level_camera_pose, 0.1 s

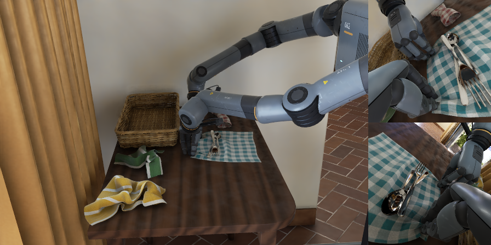R 30 630 1325, -1 100 -1, -16 -1 -99, 0, tips 16 37 124, 24 49 124, 6 50 125, -13 48 121. L 6 631 1189, -1 100 0, 17 1 -99, 0, tips 16 -39 124, 24 -52 125, 6 -47 124, -13 -47 121. Base. Camera 648, -2 40 92, 100 4 0
R507658581499600499484499401000t500500500i500500500m500500500r500500500 L501658547499600500517501401000t500500500i500500500m500500500r500500500 B500500500

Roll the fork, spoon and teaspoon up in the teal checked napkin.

Rt503524491i499487495m500494497r499501500 Lt503477491i499516493m500505498r499499500
